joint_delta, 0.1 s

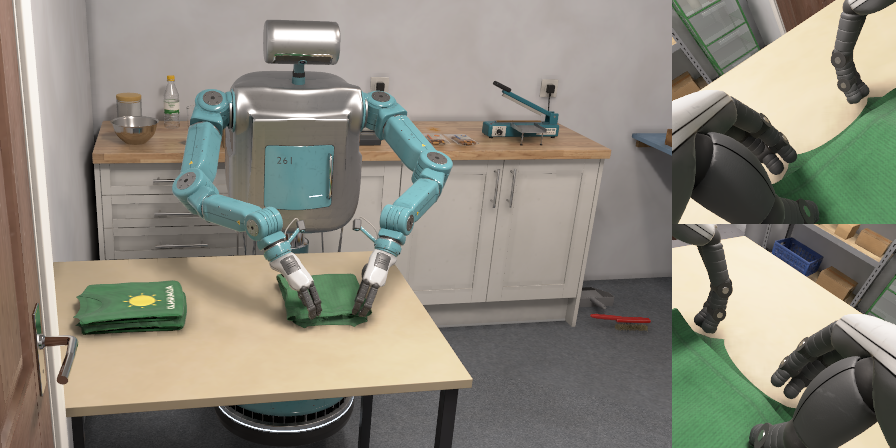R joints 65 16 -55 62 54 -54 27, 644 -55 40, -13 33 -94, 97 24 -5, 36, tips 15 21 124, 21 73 126, 4 72 126. L joints 77 21 -81 62 72 -43 33, 642 62 39, -14 -32 -94, -97 26 5, 37, tips 15 -21 125, 21 -73 126, 4 -73 125. Torso joints 278. Base. Camera 2238 -380 856, -91 22 -35, 21 98 5

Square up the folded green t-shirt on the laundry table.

R490504501509481532500501t500499500i500500500m500500500 L492506499511465535516500t500501500i500500500m500500500 B500500500
